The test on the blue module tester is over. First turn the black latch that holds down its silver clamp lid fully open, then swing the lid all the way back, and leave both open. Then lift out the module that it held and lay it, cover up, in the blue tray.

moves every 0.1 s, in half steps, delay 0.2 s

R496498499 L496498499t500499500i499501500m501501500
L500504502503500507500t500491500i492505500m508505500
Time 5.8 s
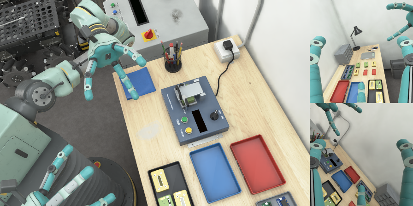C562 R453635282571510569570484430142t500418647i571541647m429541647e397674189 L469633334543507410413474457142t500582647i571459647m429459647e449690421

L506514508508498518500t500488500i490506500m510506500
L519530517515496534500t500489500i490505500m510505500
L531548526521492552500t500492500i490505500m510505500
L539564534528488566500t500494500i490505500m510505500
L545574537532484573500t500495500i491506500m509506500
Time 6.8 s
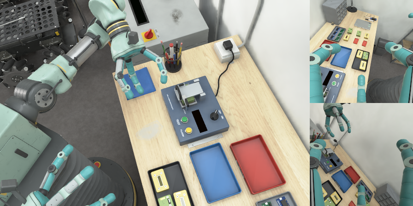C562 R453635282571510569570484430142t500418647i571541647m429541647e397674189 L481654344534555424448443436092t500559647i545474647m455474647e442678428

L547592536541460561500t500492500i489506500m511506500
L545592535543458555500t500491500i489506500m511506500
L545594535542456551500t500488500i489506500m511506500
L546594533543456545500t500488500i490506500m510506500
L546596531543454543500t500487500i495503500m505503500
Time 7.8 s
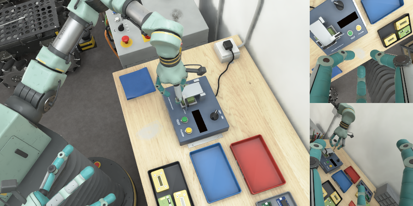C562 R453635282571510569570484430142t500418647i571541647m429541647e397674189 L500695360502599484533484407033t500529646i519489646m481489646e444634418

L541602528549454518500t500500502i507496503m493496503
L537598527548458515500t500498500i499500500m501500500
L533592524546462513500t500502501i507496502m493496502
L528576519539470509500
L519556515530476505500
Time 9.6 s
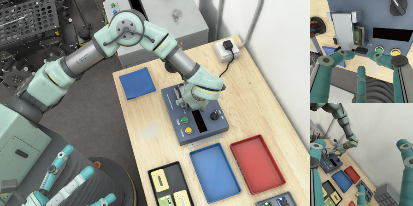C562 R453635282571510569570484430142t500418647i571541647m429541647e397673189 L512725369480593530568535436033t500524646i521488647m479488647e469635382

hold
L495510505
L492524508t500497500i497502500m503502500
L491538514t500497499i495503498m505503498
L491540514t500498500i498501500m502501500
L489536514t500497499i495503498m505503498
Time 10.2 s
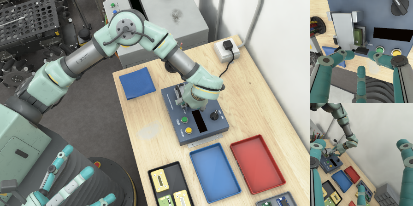C562 R453635282571510569570484430142t500418647i571541647m429541647e397673189 L511726370480593530569535436032t500524646i521488647m479488647e469636383

L489528510t500493498i490505496m510505496
L490518506t500497501i497502501m503502501
L493510503t500503501i502499502m500500502
Li505496502m500500502
Lm503502501
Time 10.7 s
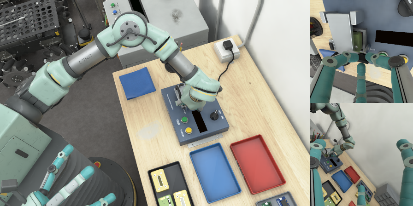C562 R453635282571510569570484430142t500418647i571541647m429541647e397673189 L510733373480593530569535436015t500518645i513493644m488493644e470640385

Lm504502500
Lm504502500
Lm505503500
Lt500501500
L496498499500504500500t500497499i495503498m505503497
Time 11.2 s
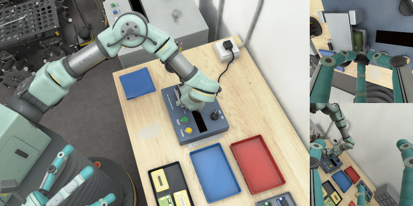C562 R453635282571510569570484430142t500418647i571541647m429541647e397673189 L510734373480593530568535436021t500522646i518490646m490494647e470640385

L496498499500516500500t500490497i487507494m511507492
L496496499500536500500t500487495i484509492m515509489e500500502
L495496497500558500500t500488495i487506494m516509489
L491496496500580500500t500489494i488504493m518510487
L489494495500598500500i489503494
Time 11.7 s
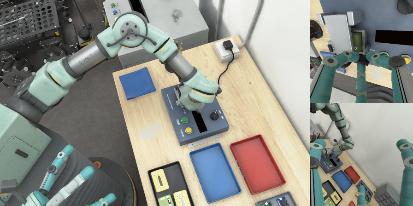C562 R453635282571510569570484430142t500418647i571541647m429541647e397673189 L510735373483593532561535429011t500518645i511497643m491495647e470639386

L488494497500610500500m518511487
L488494497500616500500t500493497i489500495
L488494497500616502500
L488494497500616502500i489497496e468488550
L488494499500610500500m517512487
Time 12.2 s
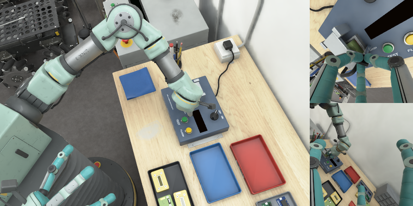C562 R453635282571510570570484430142t500418647i571541647m429541647e397673189 L510735373505593536509535407008t500515643i510501641m492494646e466635389

L490494500500602500500m517513487
L490494500500588500500i489496496
L492494500500572500500i488496496
L492494500500558500500m517513487
L491494502500546500500i492500496m519511487
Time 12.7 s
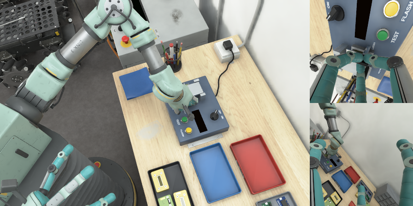C562 R453635282571510570570484430142t500418647i571541647m429541647e397673189 L509735372528593522443535426007t500513643i509501641m492494646e459633400

L491494502502534500500t500494497m520511487
L491494502502520500500
hold
L491496504
L491496504500500502500
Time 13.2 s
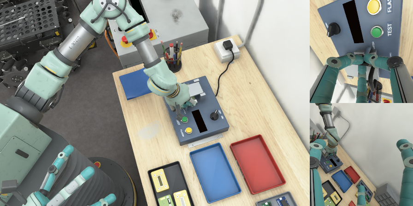C562 R453635282571510569570484430142t500418647i571541647m429541647e397673189 L509734372534593513422535448006t500514643i506499640m487495647e455633406

hold
hold
hold
L496496501500500500500
hold
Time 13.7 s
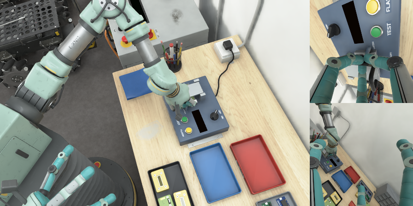C562 R453635282571510569570484430142t500418647i571541647m429541647e397673189 L509734372534593512422535449006t500514643i505500640m487495647e455633406

hold
hold
L496496499500500500500
hold
hold
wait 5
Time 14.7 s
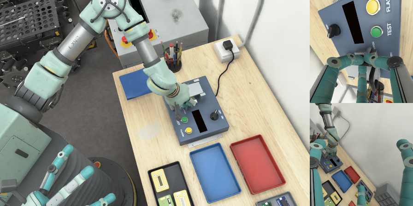C562 R453635282571510569570484430142t500418647i571541647m429541647e397673189 L510734372534593512422536449006t500514643i505500640m487495647e455633406

hold
L493496503500496500500t500496498i497499499m520509488
L491496504500492502500t500505500i507493503m507501494
L491496504501486502500t500517503i520486506m489491499
L489494502501484502500t500520503i524484506m482487500
L490478500t500519503m481487501
L488464497498492500500t500508500m489493500
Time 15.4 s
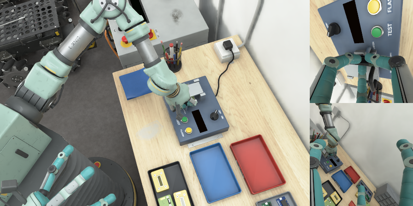C562 R453635282571510569570484430142t500418647i571541647m429541647e397674189 L509735372533593514424535445026t500525645i517491644m483491646e455633405

L474454504489486493500t500502500m496498500
L456458512476474486500
L441476523466464480500i501499500e425526593
L431496531460458476500e417544600
L426510534459454474500e414550595
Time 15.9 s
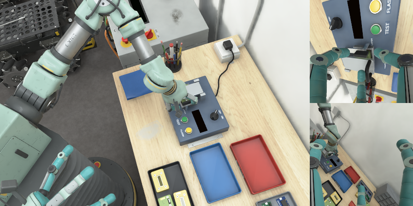C562 R453635282571510570570484430142t500418647i571541647m429541647e397674189 L505728373535593511433533434056t500536647i530483646m469482647e447632414

L425516532457454474500e413544583
L430516527458458476500
L442514521466464480500
L456510514475474486500
hold
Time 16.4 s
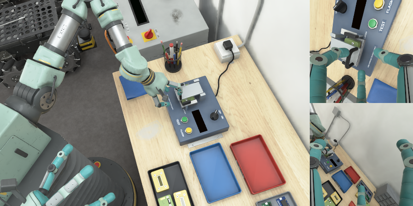C562 R453635283571510570570484430142t500418647i571541647m429541647e397674189 L493730379548587499459522412056t500536647i531482646m468482647e432638428

hold
hold
hold
hold
L501514502497494497500
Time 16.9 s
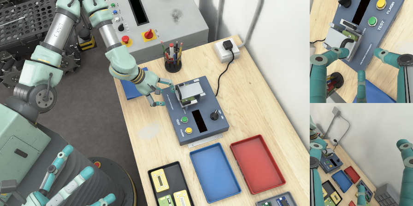C562 R453635282571510569570484430142t500418647i571541647m429541647e397674189 L488731380554584495470514406056t500536647i531482646m468482647e426640432

L507532504491490494500
L511546507487486493500
L512546509487486493500t500501500i501499500e501572521
L515526508e495558519
L517498506497494497500t500502500i502499500m499499500
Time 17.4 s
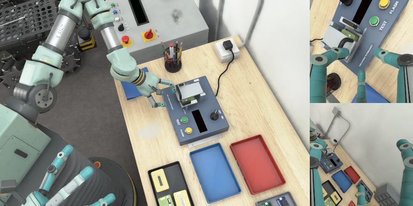C562 R453635282571510569570484430142t500418647i571541647m429541647e397674189 L489735381556583494474511404056t500536647i531482646m468482647e427645433

L523466507502496500500
L537444511507496506500t500504500i507496501m496498500
L554432517508496508500i510494501
L569432522510498511500i512492502m497498500
L584442526510498511500t500504500i516489502m496497500
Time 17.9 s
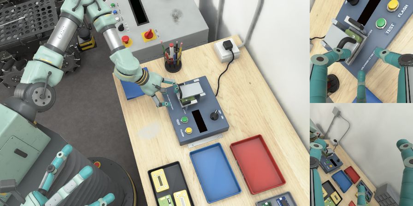C562 R453635282571510569570484430142t500418647i571541647m429541647e397674189 L493735382557582495479509403056t500539647i527485645m467481647e426650435

L592458528509498512500t500503500i515489502m497498500
L596474528509498512500i511492500
L592488528507498512500
L584502526506498510500i504498500
L575512523506498508500i501499500
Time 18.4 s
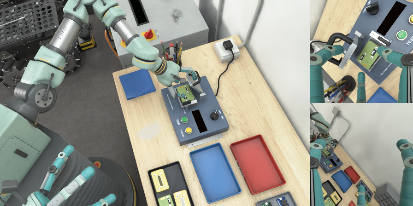C562 R454635282571510569570484430142t500418647i571541647m429541647e397674189 L512725388551586503480515403076t500544647i543474647m462478647e433653432

L557518519505498505500i500501500
L538518515i499501500
L518512510i498501500
Li501500501
Li503498501
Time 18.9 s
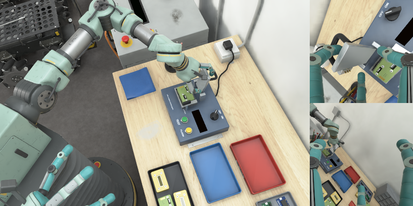C562 R453635282571510569570484430142t500418647i571541647m429541647e397674189 L524728392546588506480517403073t500544647i540477646m462478647e440668430

hold
Li505497501
Li506496501
L498490501t500499500i506496502m501500500
L494470501
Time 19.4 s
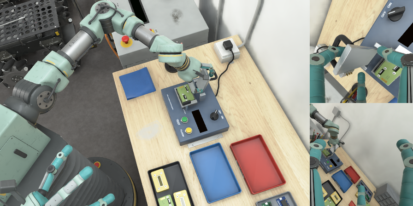C562 R453635282571510569570484430142t500418647i571541647m429541647e397674189 L525728392547588506481517403069t500544647i535480646m462478647e440670430

L490442500501502504500
L480412497506506508500i507496501
L460414495516516520500
L437440487527528533500i499500499
L424474484537536545500i497502499
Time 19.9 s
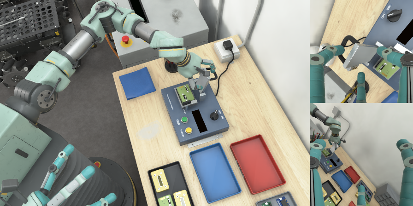C562 R453635282571510569570484430142t500418647i571541647m429541647e397674189 L524718392543590508477520405073t500543647i541476648m463478647e441672429

L433500487539536546500i496502499
L453518491535534543500
L468528497532530538500
L477534501529530535500
L481536504529528535500
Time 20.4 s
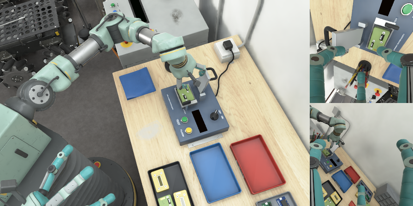C562 R453635282571510569570484430142t500418647i571541647m429541647e397674189 L513717391522595521451529418071t500543647i538478647m463478647e448679424

L482538506531530536500
L484540509531530536500
L486540507531528536500
L486538507527526533500
L488528506521520525500
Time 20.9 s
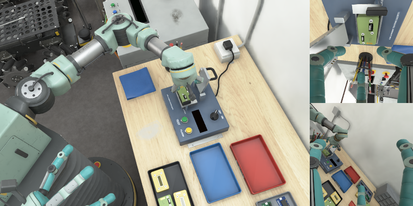C562 R453635282571510569570484430142t500418647i571541647m429541647e397674189 L509725392504592538428529437070t500543647i537478647m463478647e454676419

hold
hold
hold
hold
L496498499
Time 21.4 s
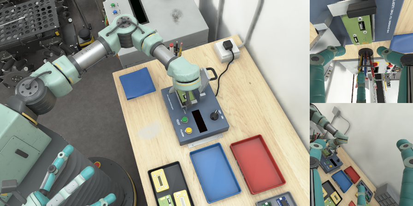C562 R453635282571510569570484430142t500418647i571541647m429541647e397674189 L508730393497588548418525448070t500543647i537478647m463478647e458674414

L496500499
L496516501502498500500e505500495
L495534505e503502497
L494546507502496499500e506508493
L494550507500496498500e508508492
L495546503e506508493
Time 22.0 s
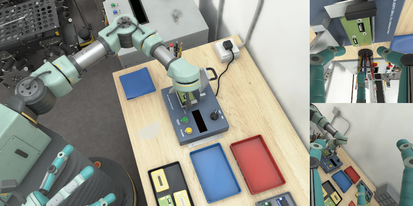C562 R453635282571510569570484430142t500418647i571541647m429541647e397674189 L507732394496587548419525448070t500543647i537478647m463478647e458674414

L496536501t500496500i496503500m503502500e506506493
L496522499t500488500i490506500m510506500
Lt500488500i489506500m510506500
L496502499t500489500i500501500m510506500
Lt500497499i495505498m503502499
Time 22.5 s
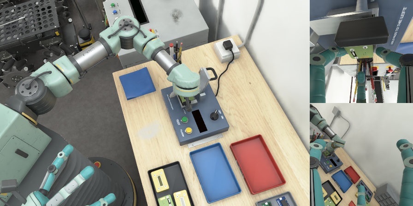C562 R453635282571510569570484430142t500418647i571541647m429541647e397673189 L507741395496587549420526446062t500538647i534480647m466480647e459675414

Lt500493497i488511495m507504496
Lt500490495i481515492m511507494
Li483514494
Lt500486496i482515494m508505498
L496490499i483515494m504502499
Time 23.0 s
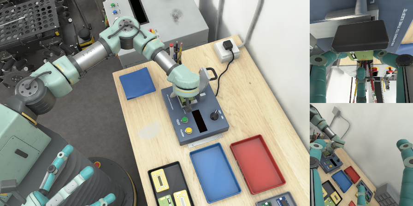C562 R453635282571510569570484430142t500418647i571541647m429541647e397674189 L507742394496587548420526447045t500533646i530480646m482489642e459675414

L496480501i484516494
L496464501e504480499
L496444501e502468500
Re500500500 L494426501i486518494e500454498
L494412501e498448500
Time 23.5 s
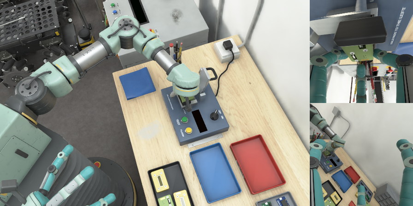C562 R453635282571510569570484430142t500418647i571541647m429541647e397673189 L507740395496587548420526447040t500533646i528479646m487492641e459674414

L492416500i488519494e496450501
L494428501e499458498
L494450501
L496470499
hold
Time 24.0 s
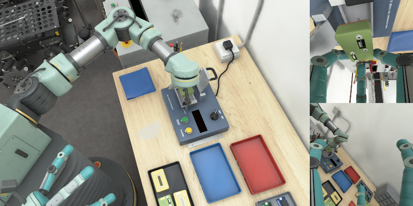C562 R453635282571510569570484430142t500418647i571541647m429541647e397673189 L506725395496587548420526447040t500533646i528479646m487492641e457665415

Li488520493
hold
hold
L502494482500508500500
L509492461500520500500e520482474
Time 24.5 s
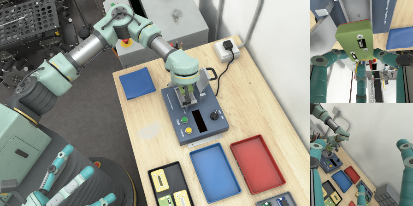C562 R453635282571510569570484430142t500418647i571541647m429541647e397673189 L506722395496587549420526447040t500534647i528480646m487492641e457663415

L521488429500538500500
L531486400500554500500
L540488374500568500500t500485495i488520493
L546496355500578500500e551476420
L550508347498582500500
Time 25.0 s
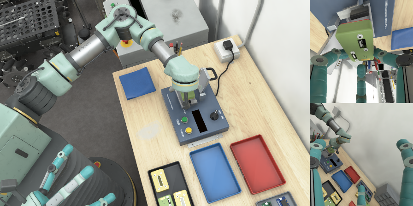C562 R453635282571510569570484430142t500418647i571541647m429541647e397673189 L510721386504587549412526461040t500534647i528480646m487492641e461660410

L550522345498584500500
L550534347498584500500
L550542347498584500500e544508409
L550546347498584500500e539512412
L549546349498584500500e535514412
